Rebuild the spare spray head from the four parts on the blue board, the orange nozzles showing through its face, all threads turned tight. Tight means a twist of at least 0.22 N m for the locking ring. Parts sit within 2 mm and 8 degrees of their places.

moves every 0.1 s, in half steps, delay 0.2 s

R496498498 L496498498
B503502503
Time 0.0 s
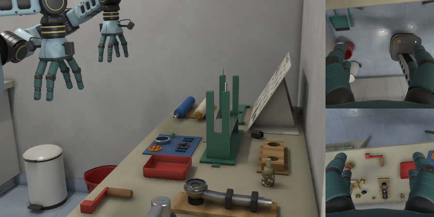C515 R431549485500600500537500593112t519434631i519566631m481566631r481434631e365500447 L452543601500600500463500407112t519566631i519434631m481434631r481566631e396512647

B510507511
R500500500 B520514521
B529521532
B537527541
B544532549
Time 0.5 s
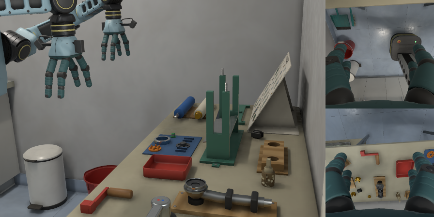C515 R439549491500600500533500594112t519434631i519566631m481566631r481434631e373500449 L455542607500600500467500406112t519566631i519434631m481434631r481566631e398512651

B549536554
B551539558
B552540559
B552539558
B549537555
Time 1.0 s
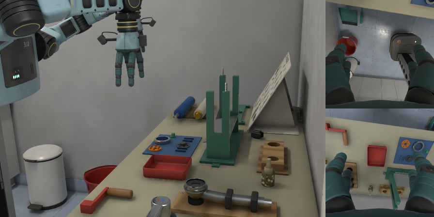C515 R478549524500600500514500599112t519434631i519566631m481566631r481434631e417500469 L471543642500600500486500401112t519566631i519434631m481434631r481566631e405512672

B544534550
B538529543
B531522535
B522515525
B513508514
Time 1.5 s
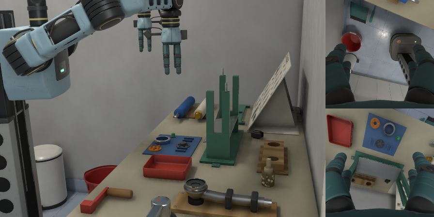C515 R507549564500600500496500600112t519434631i519566631m481566631r481434631e459499499 L478543678500600499504499400112t519566631i519434631m481434631r481566631e408512696

hold
hold
hold
hold
hold
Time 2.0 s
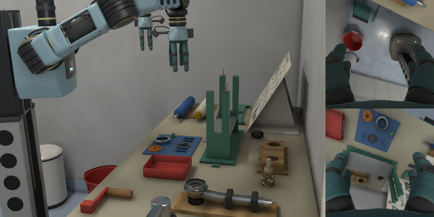C515 R511549570500600500492500600112t519434631i519566631m481566631r481434631e469499507 L478543683500600500508500400112t519566631i519434631m481434631r481566631e408512701

hold
hold
hold
hold
hold
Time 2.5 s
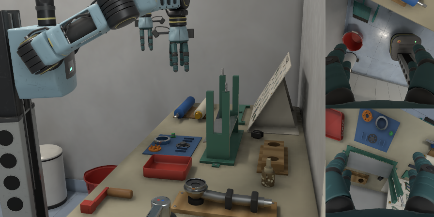C515 R512549571500600500492500600112t519434631i519566631m481566631r481434631e469500507 L479543684500600500508500400112t519566631i519434631m481434631r481566631e408512701

hold
R497508501t500511500i500490500m500490500r500510500
R497516503t500512500i500488500m500488500r500512500
R496528505t500511500i500489500m500489500r500511500
R496538509500498500500t500510499i500490499m500490499r500510499
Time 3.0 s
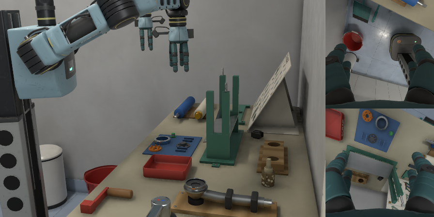C515 R512550571500600500492500600106t519439632i519562632m481562632r481438632e469500507 L479543684500600500508500400112t519566631i519434631m481434631r481566631e408512701

R497548512t500511500i500489500m500489500r500511500
R498558516t500511500i500489500m500489500r500511500
R497566518500498500500t500512500i500488500m500488500r500512500
R494572519501496498500t500512500i500489500m500489500r500511500
R494572519t500511500i500489500m500489500r500511500
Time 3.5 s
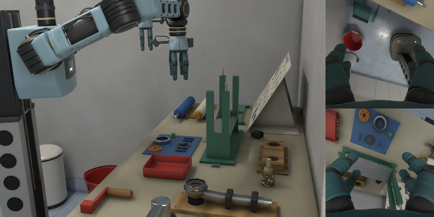C515 R512559574500600500491500600073t519456631i519545631m481545631r481455631e471503509 L479543684500600500508500400112t519566631i519434631m481434631r481566631e408512701

R494574519503496499500t500512500i500489500m500489500r500511500
R496574520t500512500i500488500m500488500r500512500
R496576520502496501500t500511500i500488500m500488500r500512500
R495574522t500506500i500489500m500489500r500511500
R496574520t500503500i500494500m500494500r500506500
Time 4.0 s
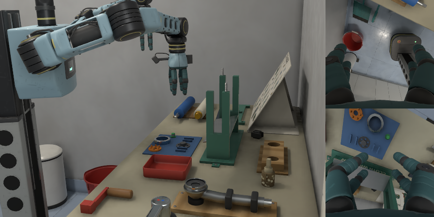C515 R511574578500600500489500599039t519474631i519530632m481530632r481470632e473509511 L479543684500600500508500400112t519566631i519434631m481434631r481566631e408512701

R496574520500498500500t500503499i500496499m500496499r500504499
R496574520501496498500t500501500
R494570519
R495564517i500499500m500499500r500501500
R496554516
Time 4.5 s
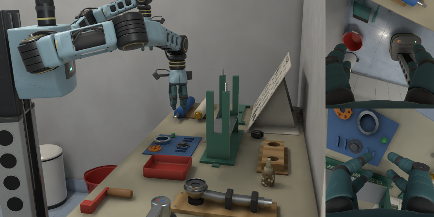C515 R511589583499600500487500599025t519480631i519521631m481521631r481479631e475516516 L479543684500600500508500400112t519566631i519434631m481434631r481566631e408512701

R497546512500498500500
R496536509
R498526506
R497516503
hold
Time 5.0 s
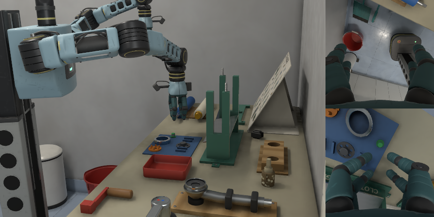C515 R510600586500600500486500599025t519479631i519520631m481520631r481480631e476522520 L479543684500600500508500400112t519566631i519434631m481434631r481566631e408512701

hold
hold
hold
hold
hold
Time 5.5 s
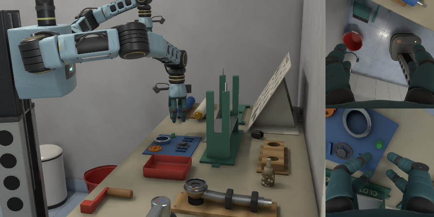C515 R510601586500600500486500599025t519479631i519520631m481520631r481480631e476523521 L479543684500600500508500400112t519566631i519434631m481434631r481566631e408512701

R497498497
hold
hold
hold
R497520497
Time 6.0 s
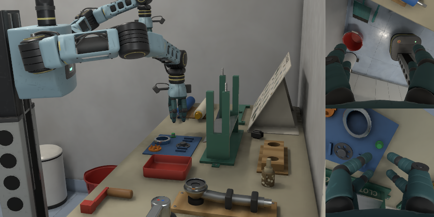C515 R510601586500600500486500599025t519479631i519520631m481520631r481480631e476523521 L479543684500600500508500400112t519566631i519434631m481434631r481566631e408512701

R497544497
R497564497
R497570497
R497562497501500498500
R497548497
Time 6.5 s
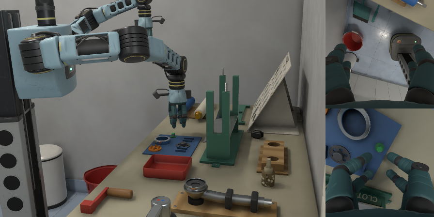C515 R510608586499600500486500599025t519479631i519520631m481520631r481480631e477526522 L479543684500600500508500400112t519566631i519434631m481434631r481566631e408512701

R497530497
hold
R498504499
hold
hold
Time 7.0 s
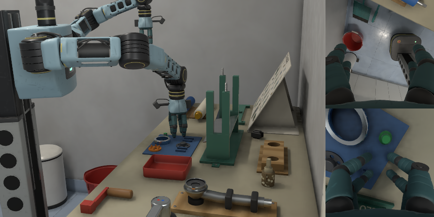C515 R510616586500600500486500599025t519479631i519520631m481520631r481480631e477531523 L479543684500600500508500400112t519566631i519434631m481434631r481566631e408512701

hold
R496480498
R494464500500496500500
R474460504500480500500
R455472509500466500500
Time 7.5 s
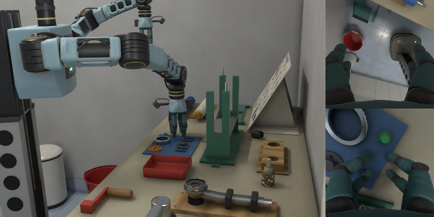C515 R510615586500600500486500599025t519479631i519520631m481520631r481480631e477530523 L479543684500600500508500400112t519566631i519434631m481434631r481566631e408512701

R452496512500464500500
R462516508500472500500
R479528504
R489532500500492500500
hold
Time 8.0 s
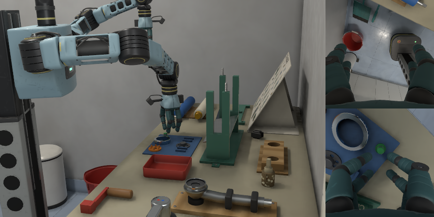C515 R503612588501600500467500595025t519479631i519520631m481520631r481480631e477527522 L479543684500600500508500400112t519566631i519434631m481434631r481566631e408512701

R496512498
hold
hold
hold
Rt500506500i500495500m500495500r500505500
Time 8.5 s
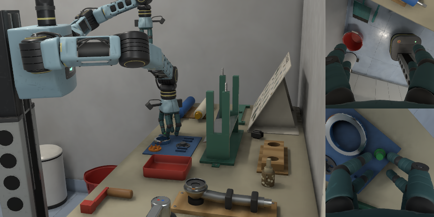C515 R502616588500600500465500594025t519479631i519520631m481520631r481480631e477529523 L479543684500600500508500400112t519566631i519434631m481434631r481566631e408512701

hold
Rt500506500
Rt500505500i500495500m500495500r500505500
Rt500502500i500498500m500498500r500502500
Rt500505498i500493498m500493498r500507498
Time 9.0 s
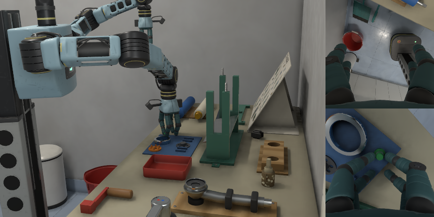C515 R502616588500600500465500594015t519485631i519516631m481516631r481484631e477530523 L479543684500600500508500400112t519566631i519434631m481434631r481566631e408512701

Rt500508497i500489496m500489496r500511496
Rt500509496i500487495m500488495r500512495
R498494499i500487495m500491496r500509496
R498474499t500508497m500495498r500505498
R499446497t500507498i500488496m500496499r500504499
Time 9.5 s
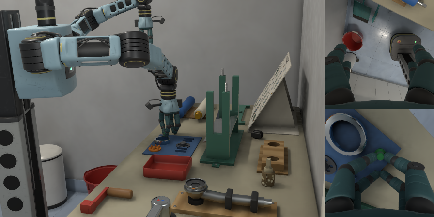C515 R502616588500600500465500594009t519489631i519514631m481506628r481494628e477529523 L479543684500600500508500400112t519566631i519434631m481434631r481566631e408512701

R499408487t500506498m500497499r500503499
R497382471i500489496e495430461
R496374436t500506498i500491496m500498499r500502499
R496386401t500505498i500492497m500499500r500501500
R497418367t500504499i500493498m500501501r500499501
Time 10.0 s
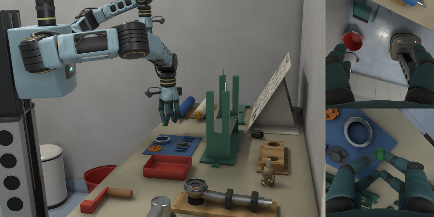C515 R502601586501600500465500594009t519488631i519514631m481507628r481493628e477523519 L479543684500600500508500400112t519566631i519434631m481434631r481566631e408512701

R498450343t500503499i500494498r500498501
R497476330m500501500
R499490326t500503499i500495498m500502500r500498500
R499498324t500502499i500496498m500503500r500498500
R506500325i500496499m500503501r500498501
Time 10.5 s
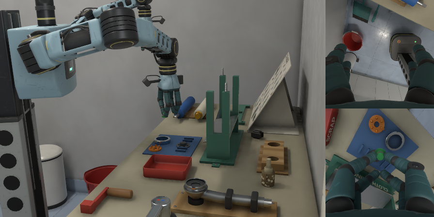C515 R502588559501600501465500594010t519488631i519514631m481508629r481492629e471513494 L479543684500600500508500400112t519566631i519434631m481434631r481566631e408512701

R510500324t500503499i500495498m500501500r500499500e421518393
R516500325t500505498i500491497m500496499r500503499e421518409
R521500325t500506498i500489496m500494498r500506498e424520423
R527502325e431524437
R533502327t500506498e444522453
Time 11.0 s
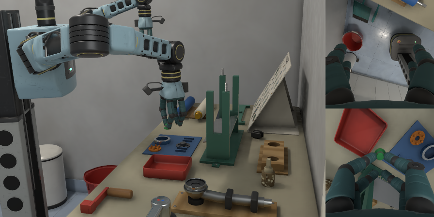C515 R505588524501600501465499594010t519488631i519514631m481509629r481491629e456515470 L479543684500600500508500400112t519566631i519434631m481434631r481566631e408512701

R539502328i500492497m500499499r500501499
R543500329497500501500t500505499
R546500331t500504499i500493498m500501500r500499500
R546502333i500494498
R544506341m500501501r500499501
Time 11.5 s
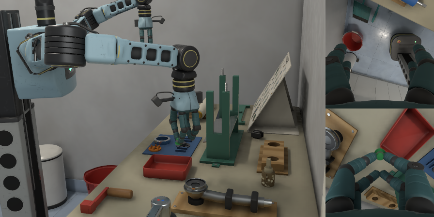C515 R513588490500600501465499594010t519488631i519513631m481507628r481493629e444520460 L479543683500600500508500400112t519566631i519434631m481434631r481566631e408512701

R536512368t500503499i500495498m500502501r500498501
R526516400
R515514439i500496499m500502501r500498501
Rt500502499
hold
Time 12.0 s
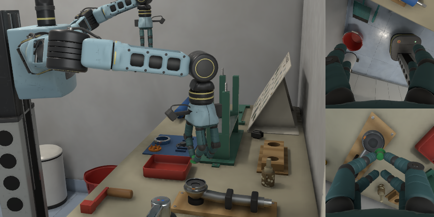C515 R521590464500600501465499594010t519488631i519514631m481509629r481491629e445522460 L479543683500600500508500400112t519566631i519434631m481434631r481566631e408512701

Rm500501500r500498500
Ri500496498m500501500
Rt500503499r500499500
Rt500504498i500494497m500498499r500502499
Rt500505498i500492497m500496498r500505498
